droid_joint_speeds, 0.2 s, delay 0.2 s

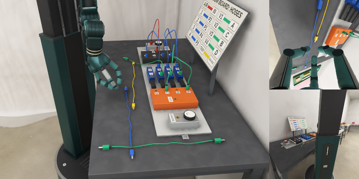R joints 38 -15 123 -6 -111 -64, 298 -95 113, 49 23 -84, 77 33 54, 26, tips 0 -22 152, 18 11 152, -19 11 152. Torso joints 826. Base. Camera 900 -722 647, -52 66 -54, 78 62 0

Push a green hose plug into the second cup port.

[-1.32, 0.05, -0.42, 0.36, -0.03, 1.84, 0.82, 0.000, 0.000, 0.000, 0.000, 0.000, 0.000, 0.000, 0.000, 0.000, 0.000, 0.000, 0.000, 0.00]
